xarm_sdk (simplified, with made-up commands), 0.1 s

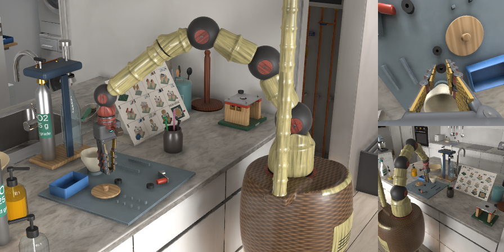R 609 330 67, 0 0 -100, 20 98 0, 26. Base. Camera -794 1714 990, 56 -75 -36, -80 -60 0
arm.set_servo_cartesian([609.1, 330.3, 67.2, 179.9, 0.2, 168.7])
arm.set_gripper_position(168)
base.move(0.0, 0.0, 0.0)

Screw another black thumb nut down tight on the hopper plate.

arm.set_servo_cartesian([607.6, 321.0, 72.9, 180.0, 0.2, 169.2])
arm.set_gripper_position(106)
